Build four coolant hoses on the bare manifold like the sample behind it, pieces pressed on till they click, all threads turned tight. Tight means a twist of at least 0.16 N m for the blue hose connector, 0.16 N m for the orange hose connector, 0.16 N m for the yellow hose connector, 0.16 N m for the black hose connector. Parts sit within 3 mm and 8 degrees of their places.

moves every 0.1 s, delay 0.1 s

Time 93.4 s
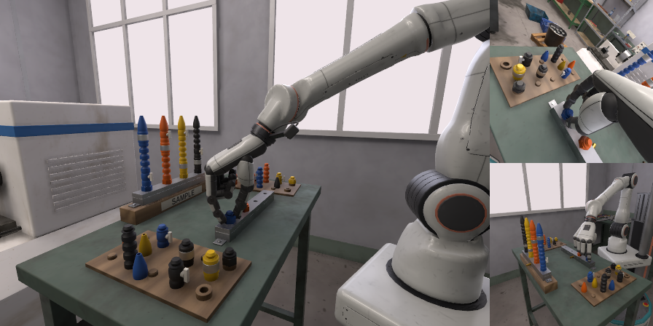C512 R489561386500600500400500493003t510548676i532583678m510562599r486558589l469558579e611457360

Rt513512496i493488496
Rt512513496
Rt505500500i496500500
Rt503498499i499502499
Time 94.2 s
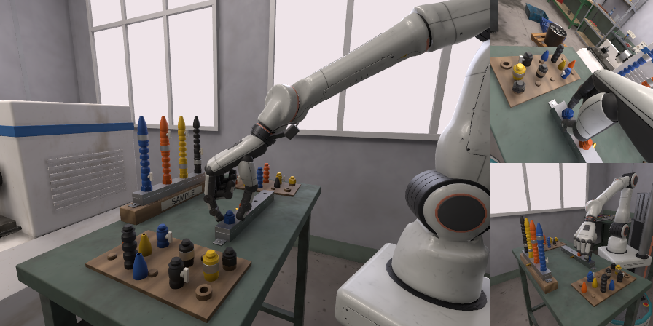C512 R489561386500600500400500493015t519540676i524591677m510562599r486558589l469558579e611457360

Rt484509500i515492500
Rt490510500i509491500
Rt500511500i501490499
Rt508512499i494488497
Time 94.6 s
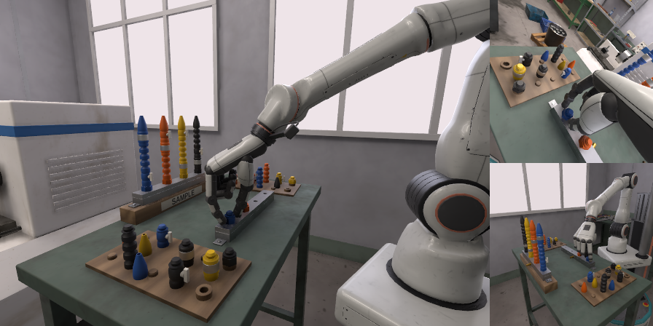C512 R489561386500600500400500493002t502549676i540582678m510562599r486558589l469558579e611457360

Rt511512498i493487496
Rt511507499i494491497
Rt512506499
R501500501t513507499i495492496
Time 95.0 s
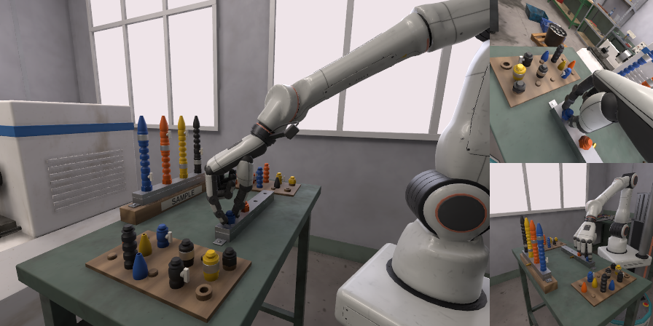C512 R489561386500600500400500493000t505552676i536580678m510562599r486558589l469558579e611457360

Rt513508498i494491496
Rt514509497i493491495
Rt514509497i492490496
Rt514511496i493489495
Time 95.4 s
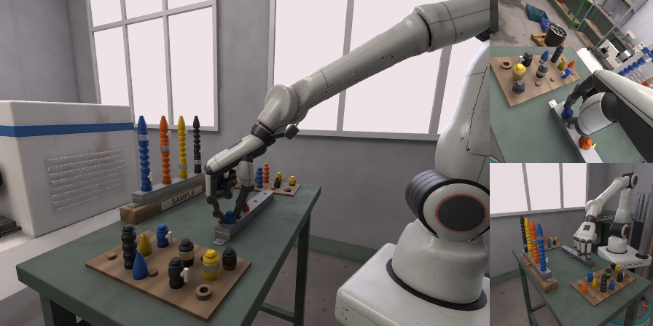C512 R489561386500600500400500493004t510548676i532584678m510562599r486558589l469558579e611457360

Rt514512496i495488496
hold
Rt506498500i497502500
Rt505495500i498505500
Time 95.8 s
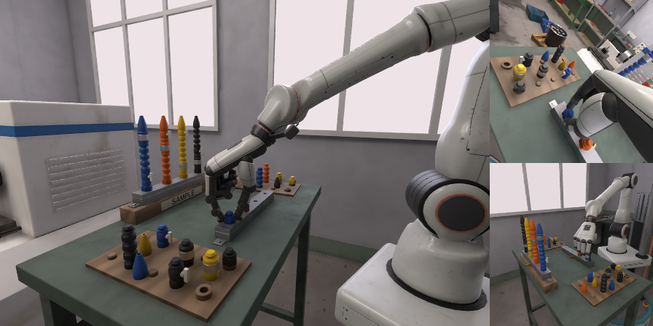C512 R489561385500600500400500493008t516545676i524586678m510562599r486558589l469558579e611457360

Rt503495500i500505500
Rt495498500i506502500
Rt487503500i512498500
Rt483508500i515493500
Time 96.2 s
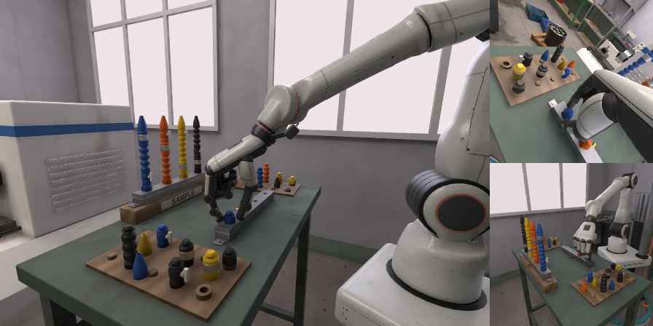C512 R489561386500600500400500493015t517540676i526590678m510562599r486558589l469558579e611457360

Rt487510500i512491500
Rt496510500i504490499
Rt506512499i497488497
Rt511513498i493486496
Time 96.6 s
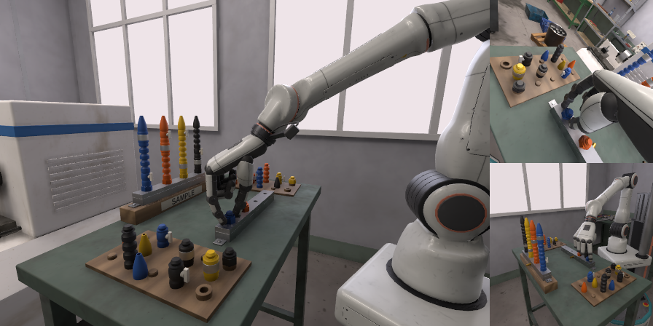C512 R489561386500600500400500493000t503551676i540581678m510562599r486558589l469558579e611457360

Rt512508500i493489497
Rt512507499
Rt513507499i494490496
Rt515508498i494490495
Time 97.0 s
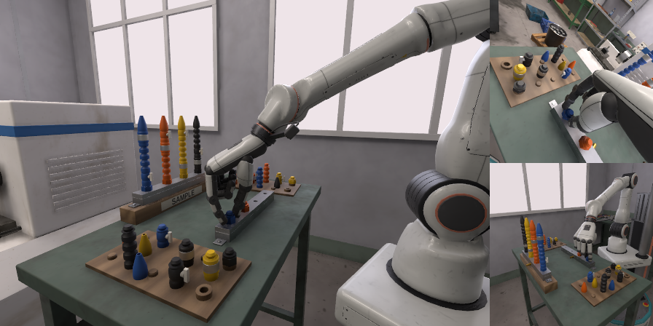C512 R489561385500600500400500493000t504552676i537581679m510562599r486558589l469558579e611457360

Rt516508498i492490495
Rt517509497i492490495
Rt518509497i492489495
Rt519511497i494489496
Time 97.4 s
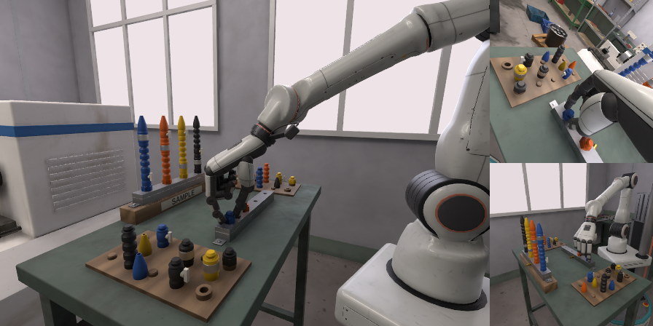C512 R489561385500600500400500492003t506549675i531584678m510562599r486558589l469558579e611457360

Ri495488496
Rt516511498i497489496
Rt511504499i499495498
Rt510495501i499504500
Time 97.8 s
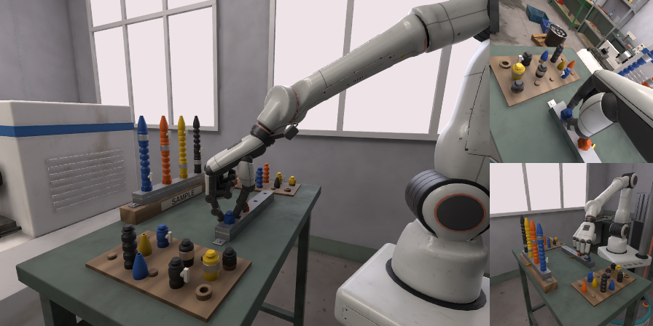C512 R489561386499600500400499492005t511547675i523585677m510562599r486558589l469558579e611457361

Rt510493501i499506500
hold
hold
hold
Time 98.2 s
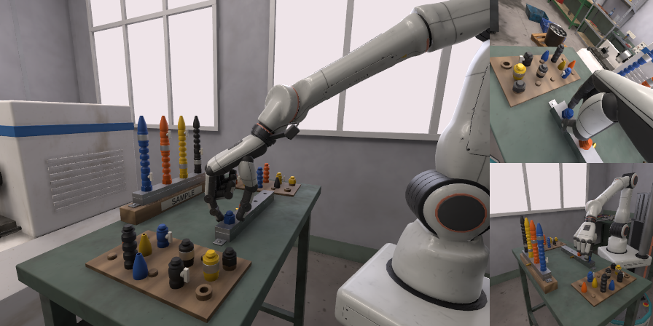C512 R489561386500600500400500493014t520541676i522590677m510562599r486558589l469558579e611457360

hold
Rm500500501
Rt500500501i499501501m499500503r500500503l501498503
Rm499500503r500498504l501498504
Rt501502500m499500505r500499505l501498505
Rt501506500i501494500
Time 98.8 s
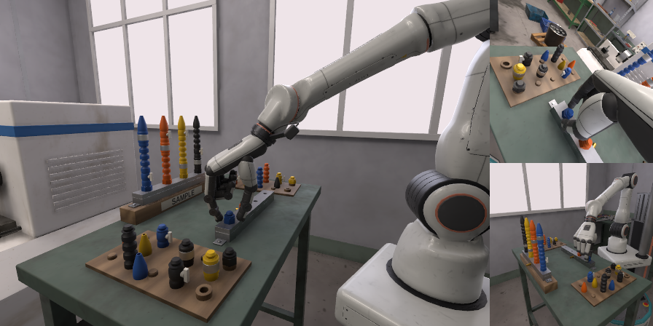C512 R489561386500600500400500493016t521540677i521592678m509562602r486558591l470557582e611457360

Rt501506500m500500503
Rt500505500i501494500
Rt500504498i500494498r500500499
Rt501516495i502483494m500500497r500500496l500500497
Rt502527490i504472489m500499495l501500496
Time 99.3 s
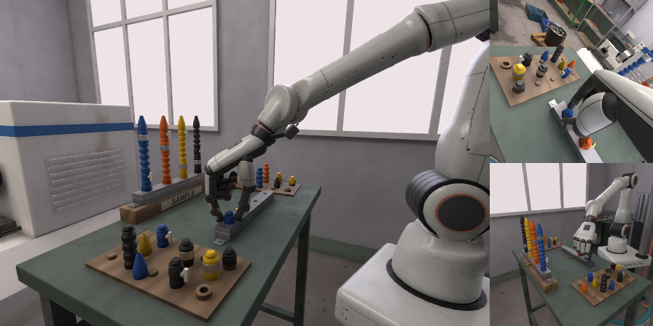C512 R489561386500600500400500493010t522544677i522589679m509562605r486557594l470556585e611457360

Rt503531489i506469488r500500496
R501499500500501500500i506468488m500500495r500500496l501501496
R501499500500507499500m500500495r500500496
R501500499500513499500r500500496l501501497
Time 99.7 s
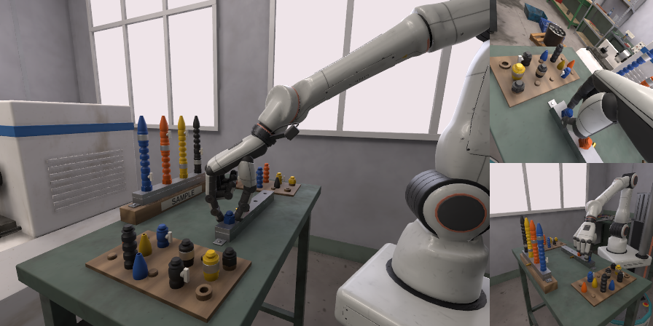C512 R489561386499600500400499494008t523545676i523589679m509561600r486557589l470556580e612457360

R501500499500516499500m500500496r500501496l500501497
R501500499500517499500m500500496r500501496l500501497
R501499500500517499500
R500499500500517499500t507529490m500500496r499501497l500501497
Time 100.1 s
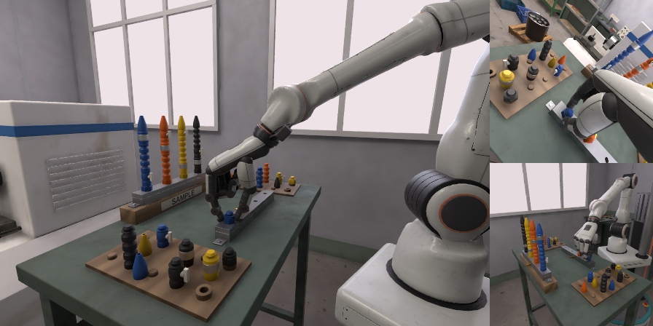C512 R489561386499600500401499517007t519546676i524587679m509562595r486558584l470558576e615458361

R500499500501517499500
R501499500501517499500t511529490i502471488m500501497r499501497l500501498
R501499501501517499500
R501499501501517499500t515529490m500502498r500502499l500501499
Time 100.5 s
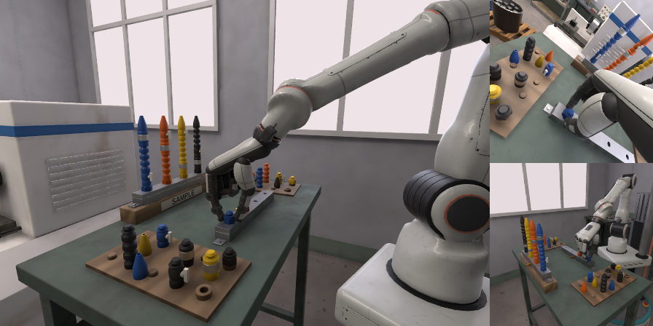C512 R489561385500600500409500541006t514547675i525586678m509562591r486558581l469559573e616458362

R502499502501516500500
R502499501500495500500t520530490i503473489r500502499
Rt523530490
R502499502
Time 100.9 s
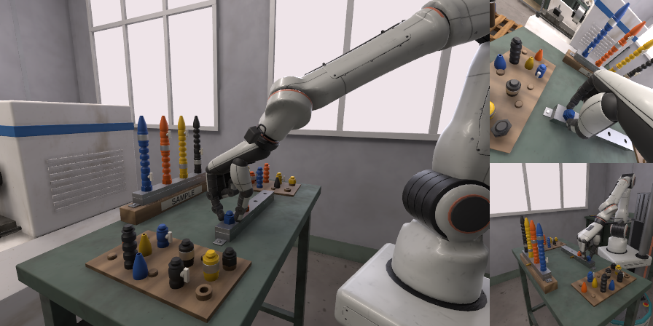C512 R489562385499600500414500550007t510547675i523585678m509564589r486560580l469560572e615458363

R502499502500501500500
Rt523531489i504474490
R502499502500500500500t513517496i502485495
R502499501500497500500t501502500i500498500
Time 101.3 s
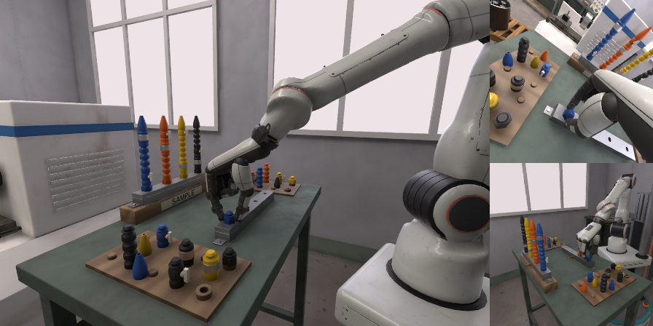C512 R489561385499600499411500547007t512546675i523586678m509564589r486561579l469560572e616458363

R502498501500494500500t499499500i499501500
R502498502500493500500t500498500i499501500
R501492502500498500500t500498499i499501499
R501480501500507500500t500498499i500501499
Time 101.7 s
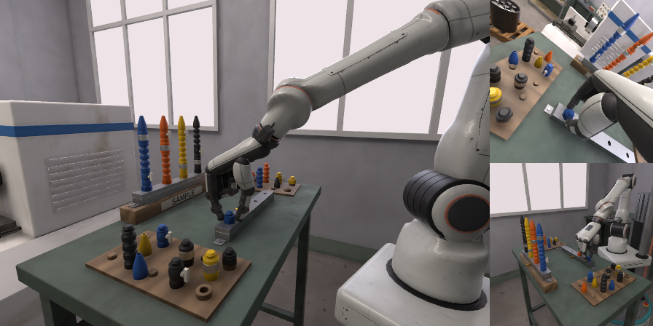C512 R489561385500600499408500539011t511544676i522588678m509564589r486561579l469560572e616458362

R501471495500513500500t504492500i500507499m500500503r500498503l500499502
R502468483501515500500t507492501i500508500m500498510r500497509l501497507
R502473469501516499500t507494502m500499507r500499507l500498505
R502483457500517499500t505498501m500499510r500499504l501498507
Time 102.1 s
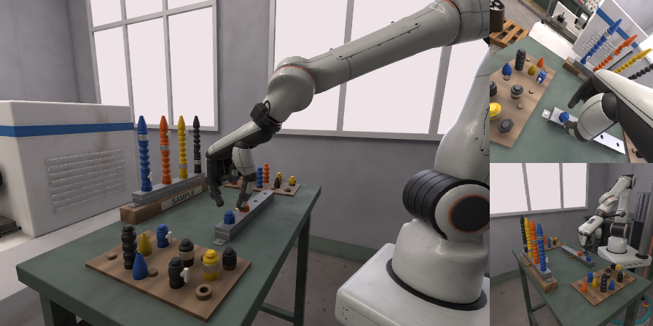C512 R489551382499600500415499553020t515538675i522594677m509563592r486558583l469558575e620459364

R502493450500518499500t503500501m500500508r500500503l500500504
R503500448500518499500t502500500i499501500l501500502
R502507453499517499500t502500500r500500503l501500502
R502514463499515499500m499500502r500500503
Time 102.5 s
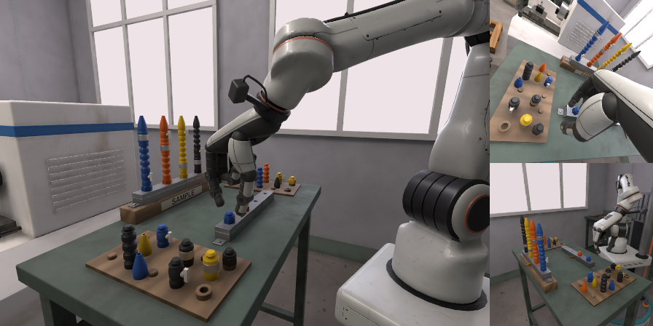C512 R490546365499600500430499571022t520536677i522597678m509562603r486558588l469557581e614457369

R502515478499510498500r500500503
R502509490r500500503l500499502
hold
hold
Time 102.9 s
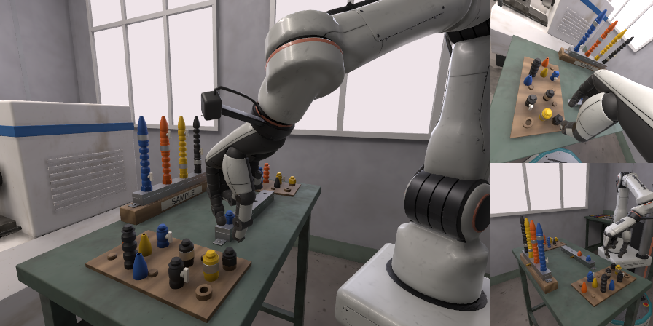C512 R491551351499600501445499584023t521536677i521598678m509562605r486558592l470557583e604456367

hold
R500512500
R499524499500499500500l501500500
R500528499500498499500
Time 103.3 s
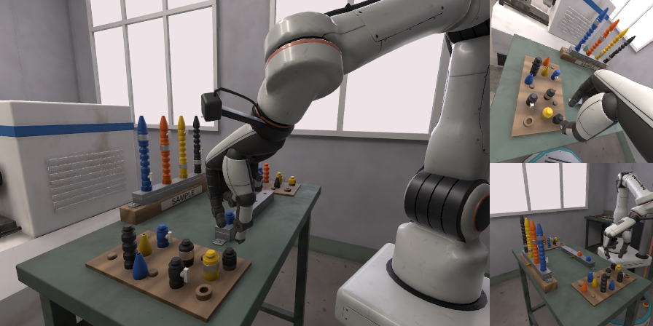C512 R491553351500600500445500583023t521536677i521598678m509562605r486558593l469556584e604456366

R501523500t500503500i500499500
R501517501t500505500i500496500
R501511501
R501506501t500504500
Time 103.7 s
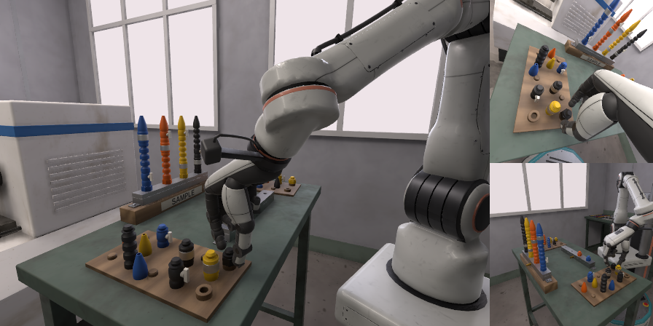C512 R491564350501600500443501582020t521538677i522597678m509562605r486558593l470556584e600456364

Rt500504500i500496500
Rt500504500
Rt500504500i500496500
Rt500504500i500496500
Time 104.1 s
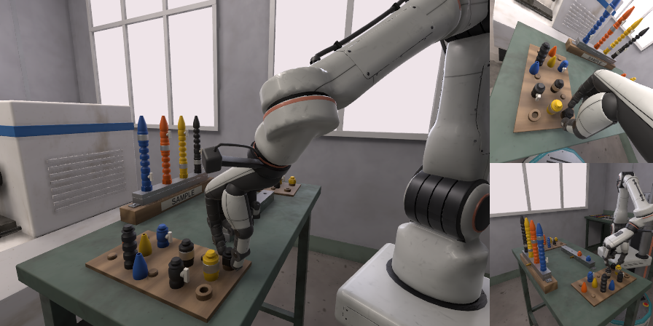C512 R491565351501600500443501582014t521543677i522593678m509562605r486558593l470556584e599456364

Rt500499500i500496500
Ri501496500
Rt500503499i500498499
Rt501512497i501492497m500500497r500500498l500500498
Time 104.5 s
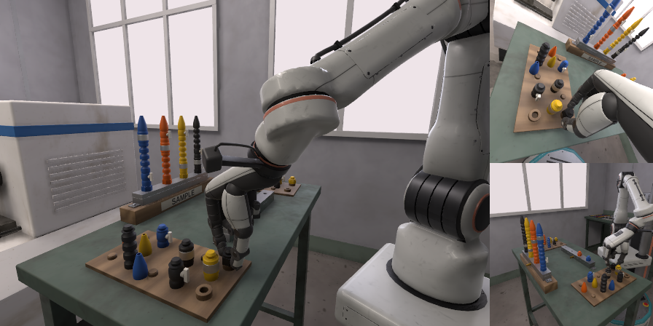C512 R491565351501600500443501582011t521543677i522589678m509562605r486558593l470556584e599456364

Rt502519495i501486496m500500495r500500496l501500496
R501497501t502520494i502484495r500500496
R501487501i502484495m500500495r500500496l501501496
R502477504m500500496r500500496l501501496
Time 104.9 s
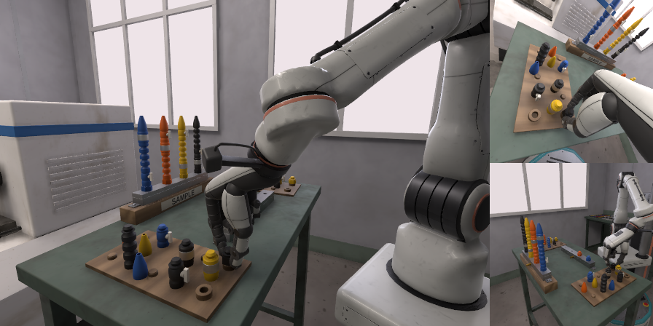C512 R491565351501600500443501582008t522546676i522588678m509562602r486557591l470556582e599456364

R506476519500501501500t501517495m500500496r500500496
R510479534500502501500m500500496r499501496l500501497
R514484544500502500500m500500496r499501496l500501497
R515488548500502500500m500500496r499501496l500501497
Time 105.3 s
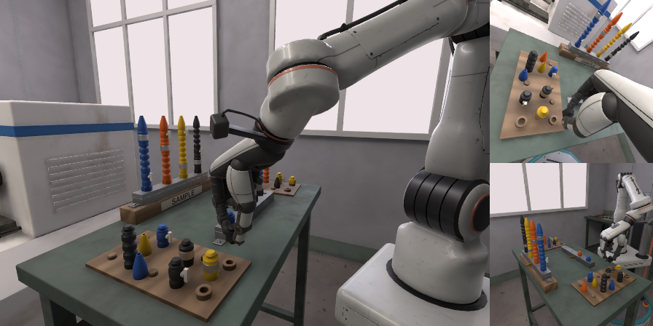C512 R493556358500600500444500583007t521547676i522588678m509562596r486557585l470557577e608457367

R515491548500503500500t502518495m500500496r500501496l500501497
R515492548m500501496
R515494548501502500500
R516495549502503500500i502483495m500501498r499502499l500501499
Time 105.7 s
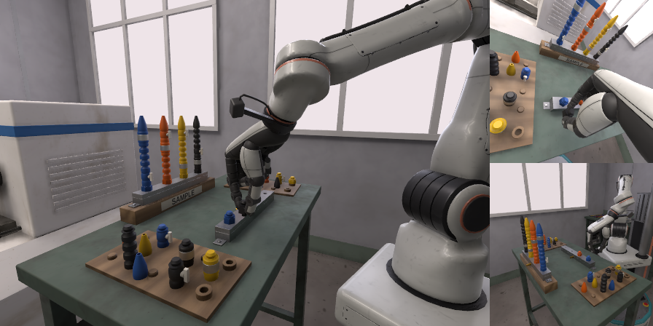C512 R499551379500600498447501585007t521547676i522588678m509563591r486559581l469559573e620458367

R516495550502503500500
R515496549501502500500
R515497549501502500500
R516497549502503500500
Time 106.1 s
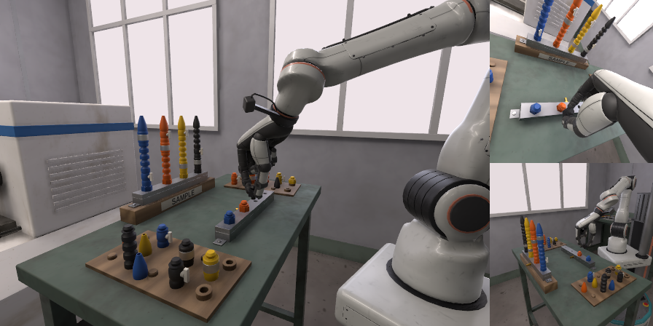C512 R504549397500600498449501586008t521547676i522588678m509564589r485560580l469560572e626460361

R516498549502503500500
R515499550
R514502549502502500500
R514504547502503500500
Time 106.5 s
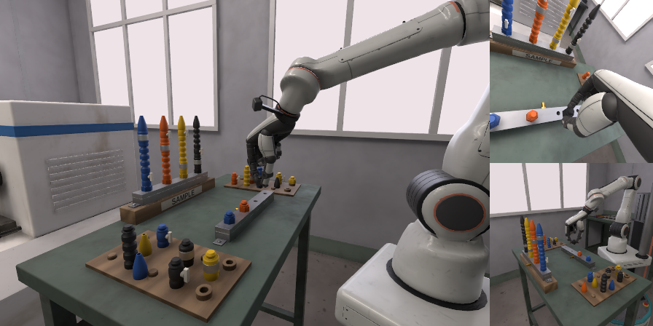C512 R510548419500600498452501588008t521547676i522588678m509564589r485560580l469560572e623460354

R512508538
R509510527501502501500
R505508514
hold
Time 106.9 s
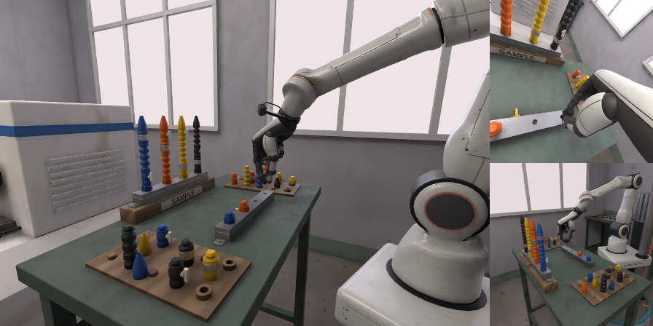C512 R515551438499600498454501589008t521547676i522589678m509564589r485560580l469560572e616458353

hold
R500500500
R500501501501500499500
R500508500502500499500
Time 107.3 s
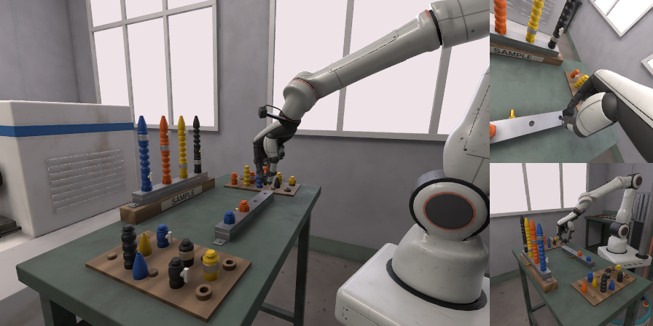C512 R516552439499600499455500589008t521547676i522589678m509564589r485560580l469560572e615458353

R500515499
R500516499
R500512499
R501508500
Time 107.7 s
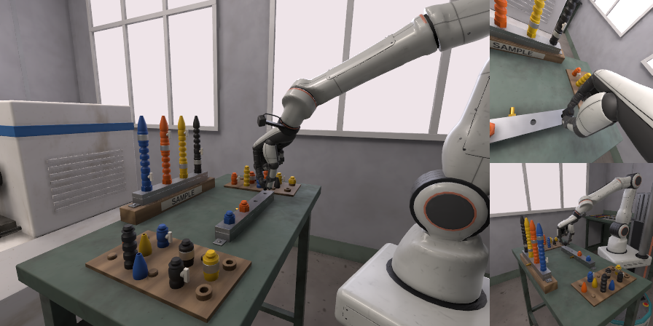C512 R516557439500600501455499589008t521547676i522589678m509564589r485560580l469560572e614458355

R501506500
R501505500
R500504500
hold
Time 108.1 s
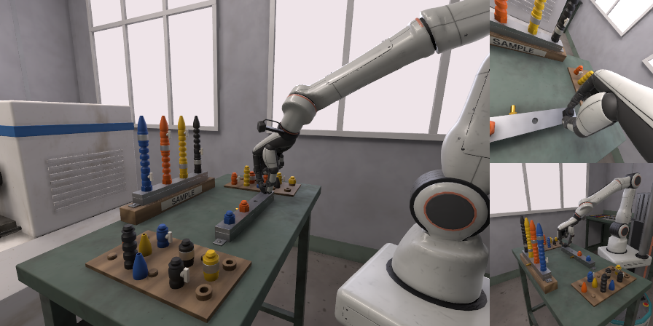C512 R516561439500600501455499589008t521547676i522588678m509564589r485560580l469560572e613458355

hold
Rt501506498i501494498m500500502r500500501l500500501
Rt500496500i500504500m500500503r500499503l500499502
Rt498496500i502505500m500499504r500499504l501499503
Rt492498500i507503500m500500504r500499504l501499503
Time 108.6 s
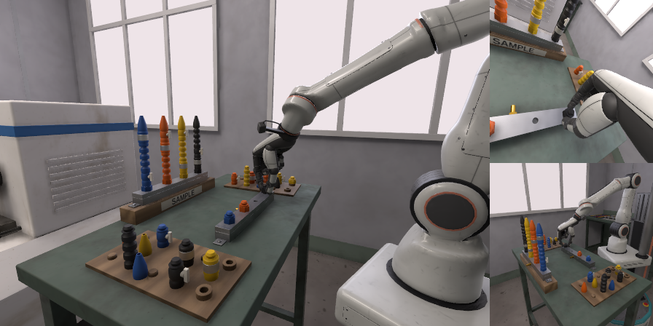C512 R516561439500600501455499589011t521544676i522590677m509563591r485559582l468559574e613458355

Rt486503500i514497500m500500503
Rt483508500i515492500m500500503r500500502l501500502
Rt489509500i511491500r500500502
Rt498511500i502491499m500500502l501500502
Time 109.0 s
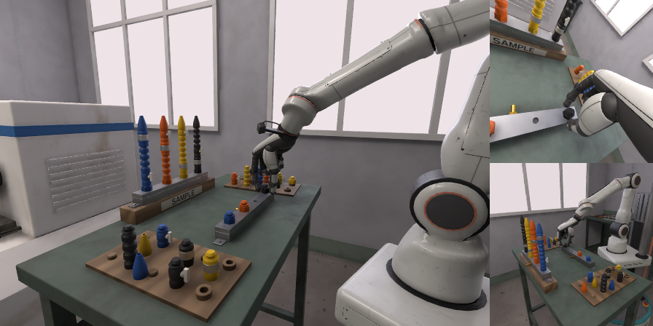C512 R515561439500600501455499589006t504547677i538587678m509563595r486559585l469559577e613458356

Rt507512499i496488498r500500502
Rt511513498i493487496m500500502
Rt513509499i495491497
Rt512508499i495492497
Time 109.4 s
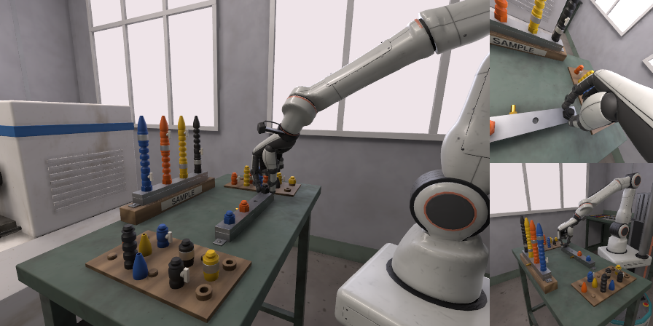C512 R516561439500600501455499589000t504553677i537580678m509563597r486559587l469558578e613458356

Rt513508499i495492497l500500501
Rt513509497i494492496r500499501
Rt513510497i493492496
Rt514511496i493491496
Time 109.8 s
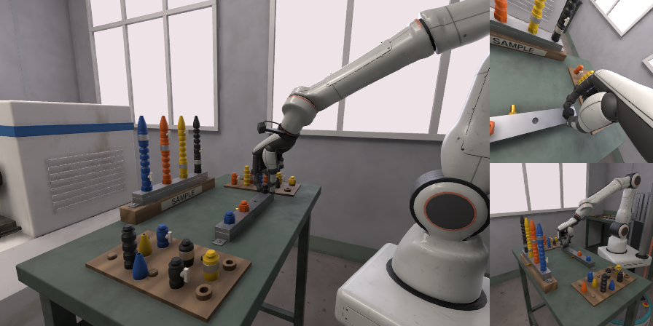C512 R516561439500600501455499589003t509549677i533584678m509563598r486558588l469558579e613458356

Rt514512496i494490496m500500501
Ri495489496
Rt511515496
Rt504500500i497502500
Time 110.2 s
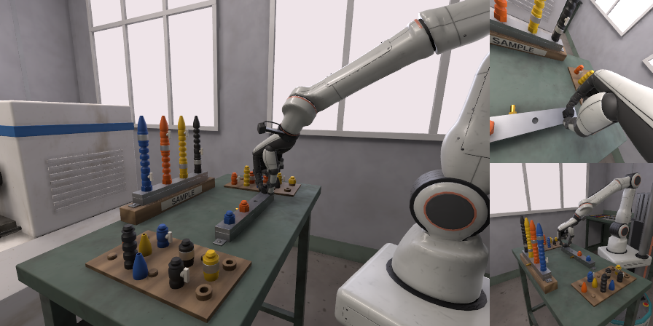C512 R516561439500600501455499589008t517546677i525587678m509563599r486558588l469558579e613458356

Rt503497499i499504500
Rt501496499i500505500
Rt496498499i505503499
Rt488502500i511499500
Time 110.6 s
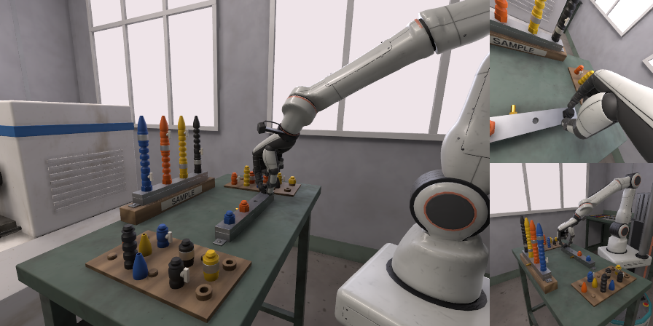C512 R515561439500600501455499589014t520542676i523591678m509563599r486558588l469558579e613458356

Rt484507500i515494500
Rt485509500i513491500
Rt494510499i506491499
Rt504512499i498489498
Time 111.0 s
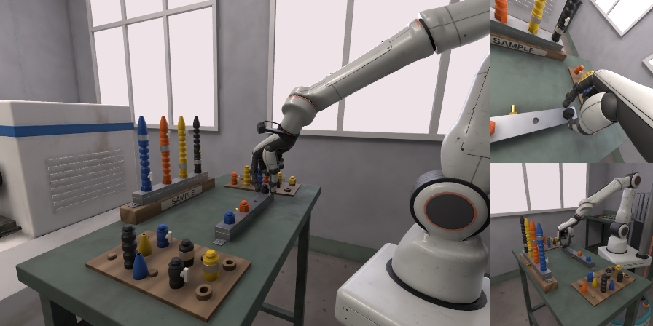C512 R515561439500600501455499589004t502549677i539585678m509563599r486558588l469558579e613458356

Rt511513499i494487497
Rt512509500i494491498
Rt512508499
Rt512508499i495492497
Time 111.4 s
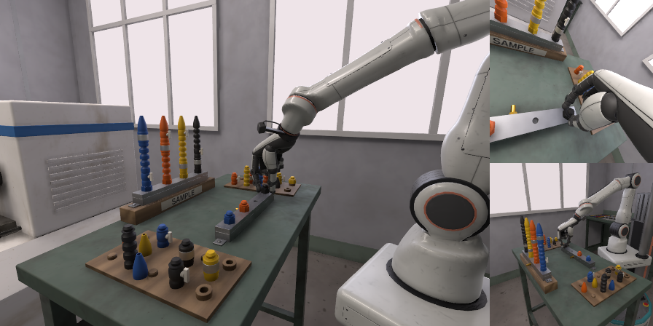C512 R516561439500600501455499589000t505553677i536581678m509563599r486558588l469558579e613458356

Rt513509498i495492496
Rt513509497i493492496
Rt514510496i493491495
Rt514511496i493490496
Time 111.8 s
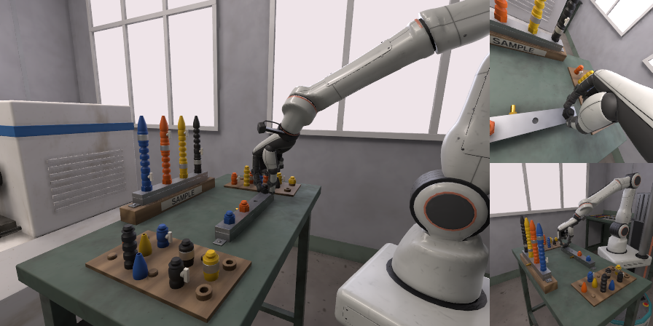C512 R516561439500600501455499589002t509550677i533584678m509563599r486558588l469558579e613458356

R501500500t513513496i494489496
Rt512514496
Rt505501500i497501500
Rt503498499i499503500
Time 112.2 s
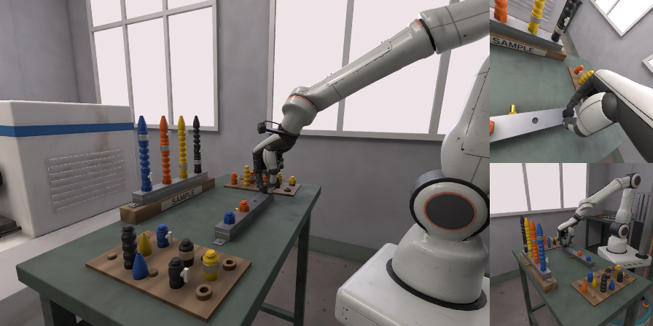C512 R516561439500600501455499589009t518545677i523587678m509563599r486558588l469558579e613458356

Rt502497499i500505500
Rt498498499i502503499
Rt491500500i509501500
Rt485505500i514496500
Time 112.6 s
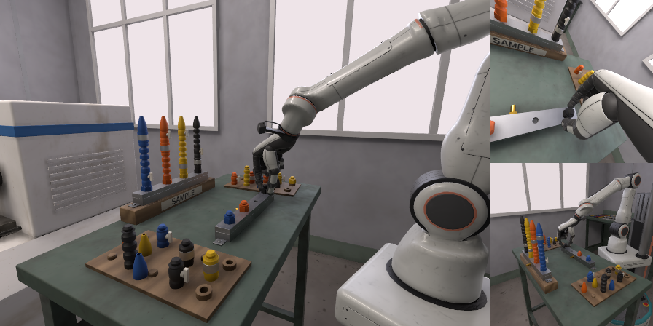C512 R516561439500600501455499589013t520543676i523591678m509563599r486558588l469558579e613458356

Rt484509500i515492500
Rt491510500i509491500
Rt500511500i501490499
Rt509512499i495488497
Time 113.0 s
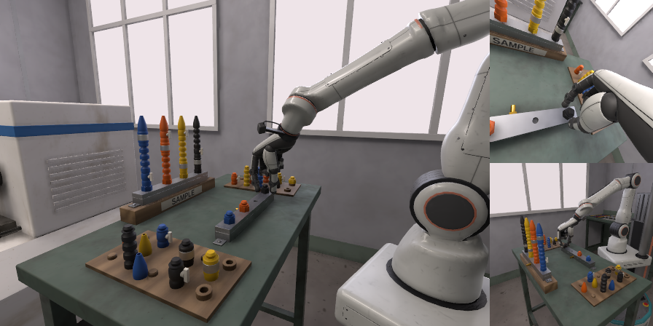C512 R516561439500600501455499589001t502551677i540584678m509563599r486558588l469558579e613458356

Rt511513498i493487496
Rt512508499i495492497
Rt512507499i495492497
Rt513507498i495492496
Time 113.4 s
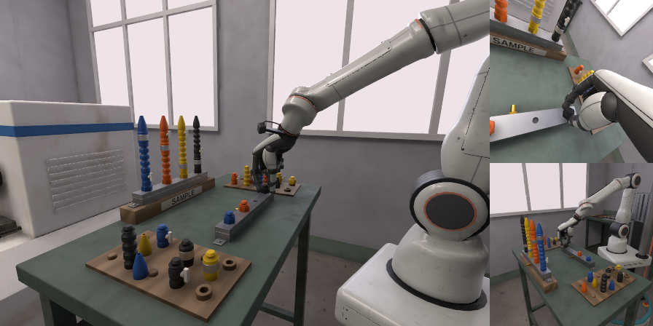C512 R516561439500600501455499589000t505553677i536581678m509563599r486558588l469558579e613458355

Rt513508497i494492496
Rt514509497i493491496
Rt514511497i493490496
Rt513512496i493489496
